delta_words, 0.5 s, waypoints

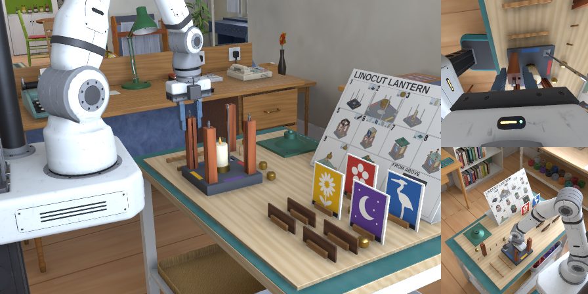R -94 387 1302, 0 100 1, 88 0 47, 35. Base. Camera 1368, -1 33 94, 100 3 0

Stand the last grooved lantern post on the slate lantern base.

R right 28 up 80 away 54 tipnear 1 open 5 B500500500
